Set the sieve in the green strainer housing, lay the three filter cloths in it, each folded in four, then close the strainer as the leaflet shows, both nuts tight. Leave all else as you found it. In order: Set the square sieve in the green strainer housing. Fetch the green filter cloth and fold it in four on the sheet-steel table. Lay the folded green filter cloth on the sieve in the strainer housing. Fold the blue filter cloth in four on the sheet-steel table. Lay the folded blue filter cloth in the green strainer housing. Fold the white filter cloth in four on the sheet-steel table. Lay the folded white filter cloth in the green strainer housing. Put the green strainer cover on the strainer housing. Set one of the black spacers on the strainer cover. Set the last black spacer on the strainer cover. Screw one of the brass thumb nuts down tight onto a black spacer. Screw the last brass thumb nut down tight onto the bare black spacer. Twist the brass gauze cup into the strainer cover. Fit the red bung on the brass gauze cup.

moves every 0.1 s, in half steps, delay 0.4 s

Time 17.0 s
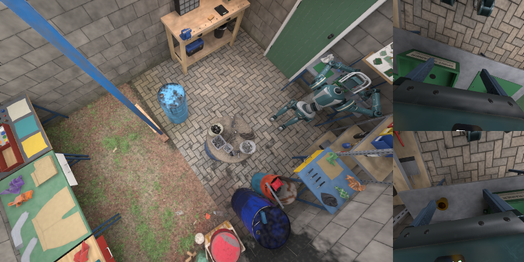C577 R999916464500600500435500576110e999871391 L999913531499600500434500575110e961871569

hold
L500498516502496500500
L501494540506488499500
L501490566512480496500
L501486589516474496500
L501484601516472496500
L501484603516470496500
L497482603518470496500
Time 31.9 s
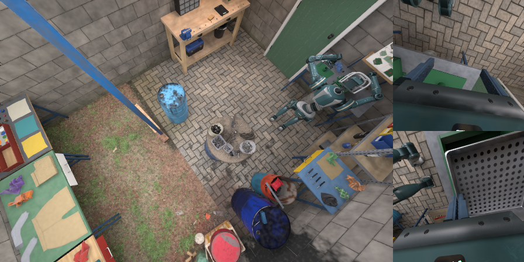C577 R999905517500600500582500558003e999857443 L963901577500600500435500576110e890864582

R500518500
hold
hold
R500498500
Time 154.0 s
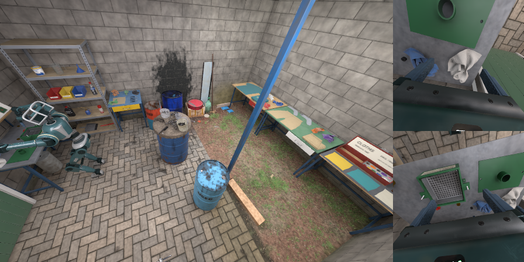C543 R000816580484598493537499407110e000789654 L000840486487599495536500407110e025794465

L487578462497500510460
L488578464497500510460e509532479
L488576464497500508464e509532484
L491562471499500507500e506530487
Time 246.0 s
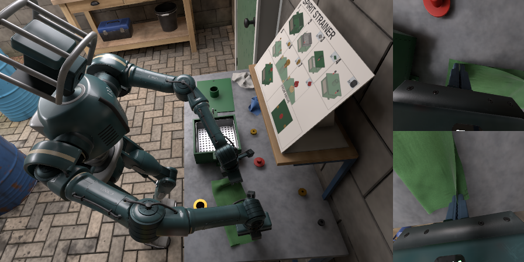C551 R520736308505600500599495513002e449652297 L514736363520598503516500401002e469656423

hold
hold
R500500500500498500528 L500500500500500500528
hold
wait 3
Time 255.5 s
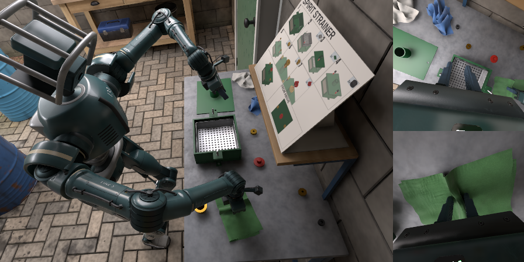C551 R506740334500600500523500403026e451646300 L508681435541591509521500402030e450623495

R499510498500500500497
hold
R497508500498498501497
hold
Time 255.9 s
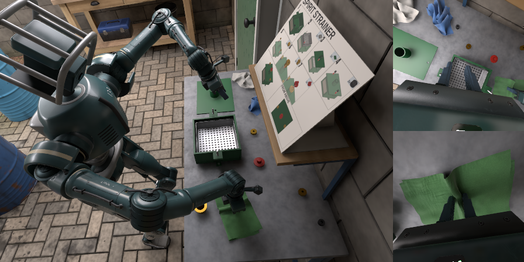C551 R506739334500600500523500403021e451646301 L508681435541591509521500402030e450623495

R499510498501500502497
hold
R497508500500500500497
hold
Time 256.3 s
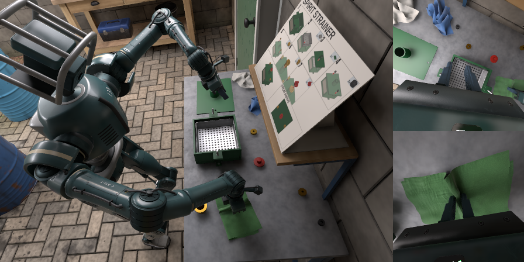C551 R506739334501600500523500403016e451646301 L508681435541591509521500402030e450623495

R499510498498500501497
hold
R496508498500500500497
hold
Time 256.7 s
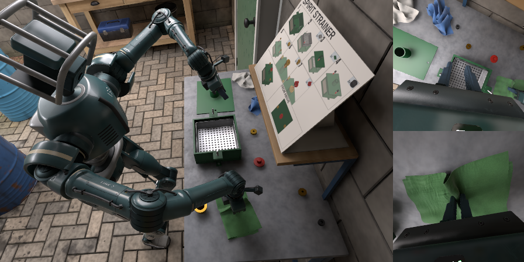C551 R506739334500600500524500403011e451646300 L508681435541591509521500402030e450623495

R499510498
hold
R499508498
R499508498501500502507
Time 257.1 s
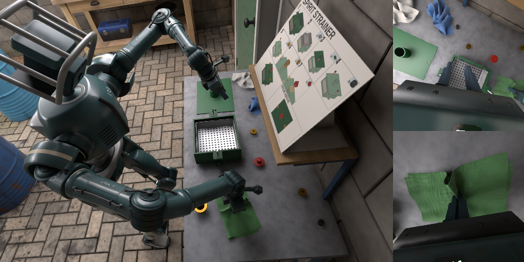C551 R506739334500600500523500403003e451646301 L508681435541591509521500402030e450623495

hold
hold
hold
R499510498
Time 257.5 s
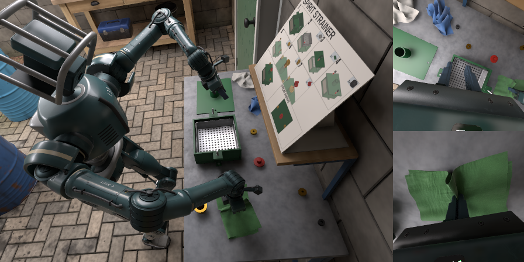C551 R506739334501600500523500403003e451646301 L508681435541591509521500402030e450623495

hold
R499510498498500501500
R499508498
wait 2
R499510498
hold
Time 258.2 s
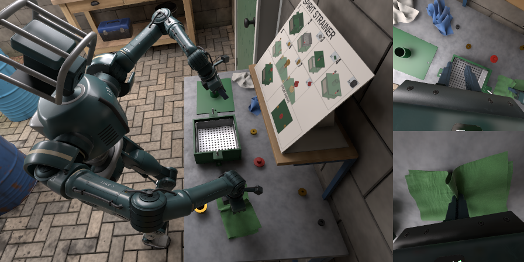C551 R506740334500600500523500403003e451646301 L508681435541591509521500402030e450623495

hold
R499508498
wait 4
R497496497500500500490 L503504513500502497500
R497480497 L505508530500504497500
R498458501 L507512547500506497500
R498446501 L507514557500508497500
R497442500 L506516561500508497500
R499444498 L507516560500508494500
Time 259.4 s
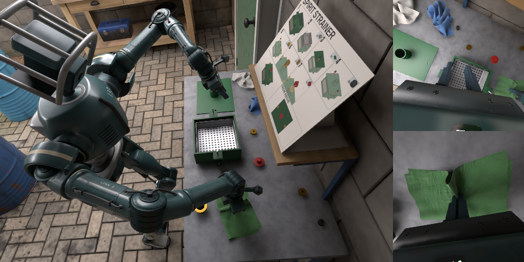C551 R506739334500600500523500403003e451646300 L509681437542590509520500402030e449623496

R500444500 L509514562500508494500
R498442501 L509514562500508497500
R500442500 L509516562500508497500
R499446498 L507516560502508496500
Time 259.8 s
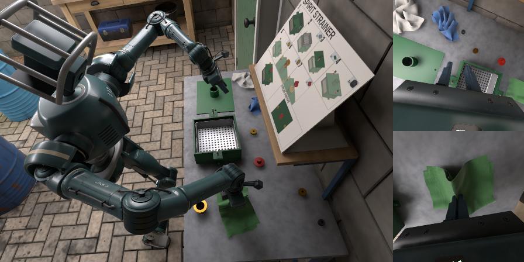C551 R506727334500600500523500403003e450639298 L510685450545589506514500401030e441628505

R499450498 L506514556502506496500
R500454500 L506512550500506497500
R498464501 L507508539500504497500
R498476501 L504506526500502497500
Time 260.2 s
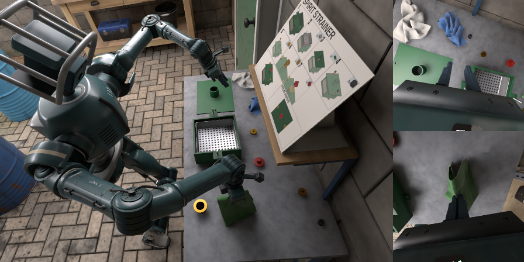C551 R506714334500600500523500403003e448632295 L511688463548588503508500400030e432634512

R500488500 L501504513
hold
hold
hold
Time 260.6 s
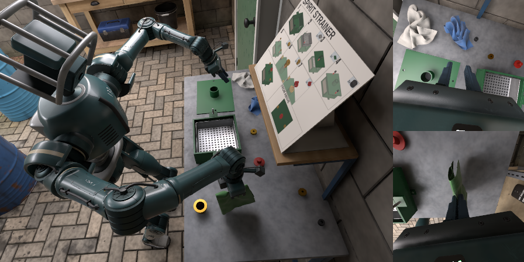C551 R505705334500600500523500403003e446627294 L513690473550587502504500400030e425638516

hold
hold
hold
hold
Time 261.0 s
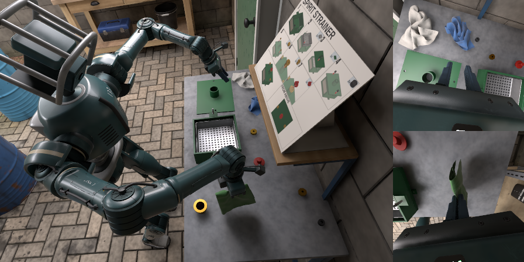C551 R505704334500600500523500403003e446626294 L513691474550587502504500400030e424639516

hold
hold
hold
hold
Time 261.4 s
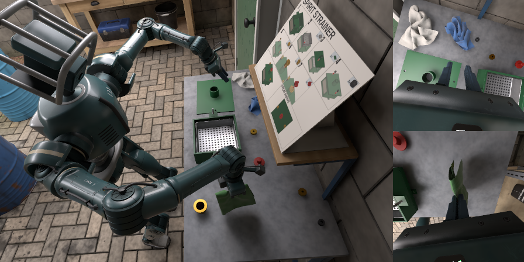C551 R505704334500600500523500403003e446626294 L513691474550587502504500400030e424638516

hold
hold
hold
hold
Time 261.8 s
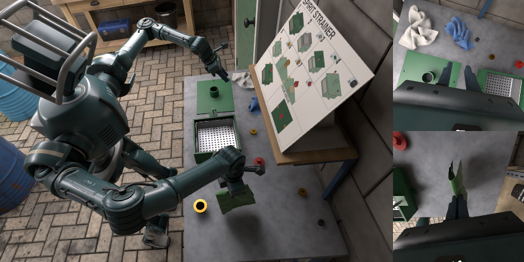C551 R505704334500600500523500403003e446626294 L513691474550587502504500400030e424638516

hold
hold
R500498500500498500500
R501486507500492500500
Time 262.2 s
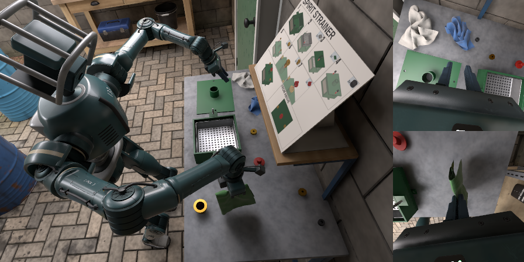C551 R505704334500600500523500403003e446627294 L513691474550587502504500400030e424638516

R502470517500486500500e501478513
R501454528500480500500e503474519
R500444537500474500500
R502442538500470500500
R502442538500470500500
R500446540500470500500
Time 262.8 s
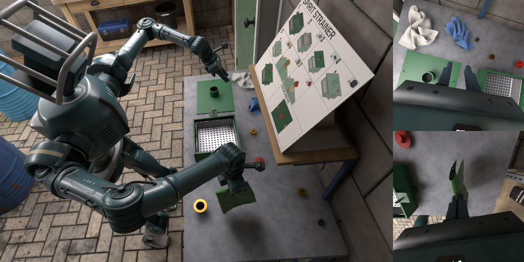C551 R506701336500600500529500404003e446624295 L513691474550587502504500400030e424638516

R503452543499470498500
R501468547497472497500
R499484551497472497500
R502492554498472494500
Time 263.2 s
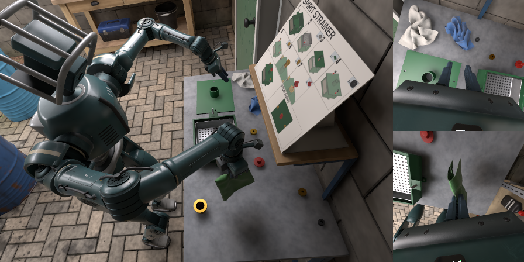C551 R506688344500600500549500413003e447619300 L513691474550587502504500400030e424638516

R500498555496472493500
R499502557498470494500
R499502557499470493500
R500500555499472493500
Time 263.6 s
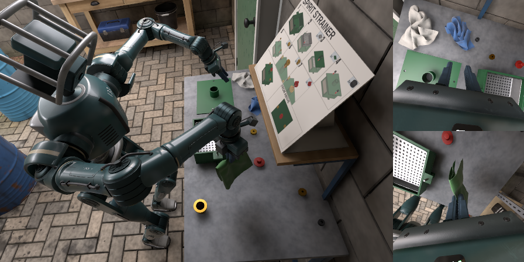C551 R506680354502600499567498426003e448617307 L513691474550587502504500400030e424638516

R499500557498472494500
R500500558496472493500
R500500558496472493500
R499500557498472494500e504496541
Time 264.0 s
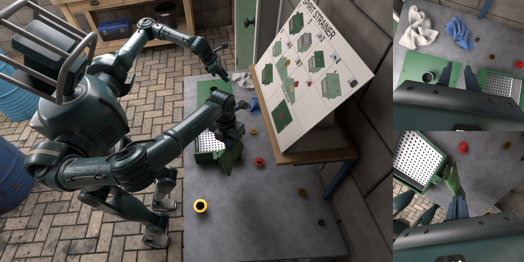C551 R506680367508600498582493443003e451617314 L513691474550587502504500400030e424638516

R499500557499472493500
R502500557498472491500 L500500500
R500502558496472493500
R498506565498472491500
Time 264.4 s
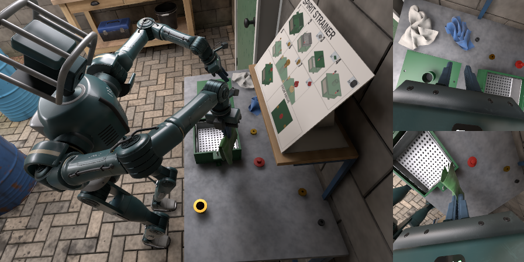C551 R506680380513599498592487462003e452617323 L513691474550587502504500400030e424638516

R499512569498474489500
R498522574497478484500
R498534574497484484500
R497550564498490486500
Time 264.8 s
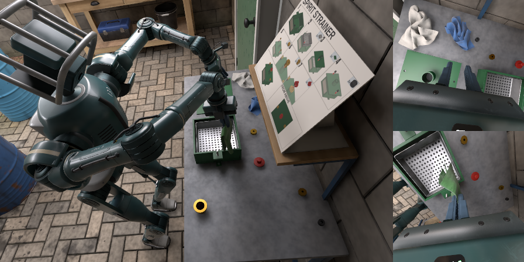C551 R506680393519598499597482483003e453617332 L513691474550587502504500400030e424638516

R498562547499494487500
R498568525501496492500
R499566508
R498552501500500500500
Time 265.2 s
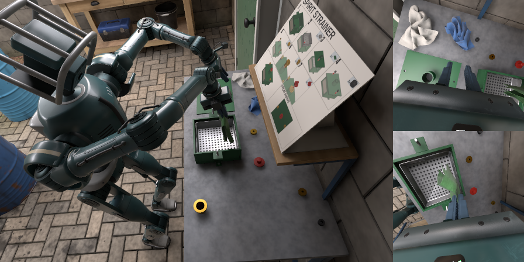C551 R505685409529596501596471500003e453620344 L513691474550587502504500400030e424638516

R498536501
R499520498
hold
hold
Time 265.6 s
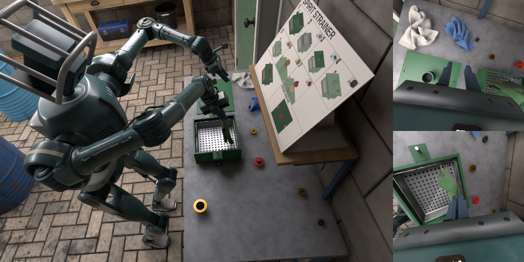C551 R505700415534594501594466503003e453628350 L513691474550587502504500400030e424638516

hold
hold
hold
hold
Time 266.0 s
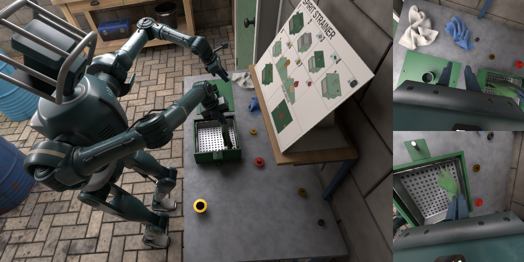C551 R505705415534594501594466503003e454630351 L513691474550587502504500400030e424638516

R506502495
R511506488
R507514483
R502522485
R491528489
R482530495
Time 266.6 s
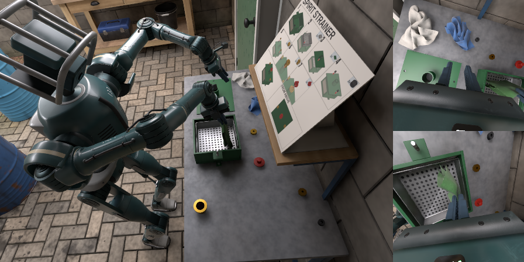C551 R505705415534594501594466503003e454630350 L513691474550587502504500400030e424638516

R479528497e505518490
R477528498e505520490
R476526500
R473526500
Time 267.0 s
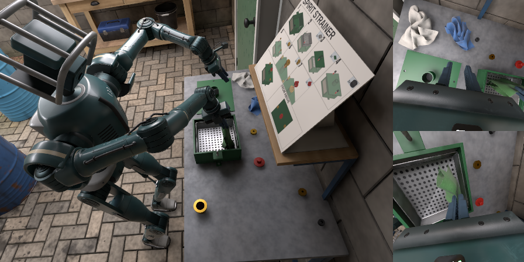C551 R505709412534594501594466503003e455632348 L513691474550587502504500400030e424638516

R473524500
R473524500498500501500e502516493
R473524500500500503500e505530490
R472524498500500506500 Le502496499
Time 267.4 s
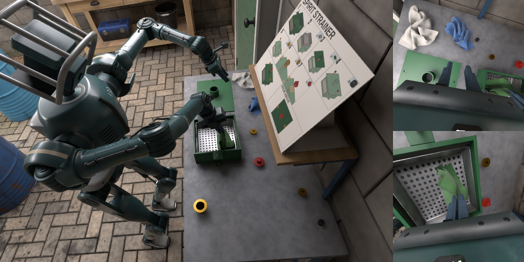C551 R500716411534594501594466503003e455635347 L513691474550587502504500400030e424638516

R472524498499500508500
R472526501499500508500
R472526501501500507500
R470524499501500507500
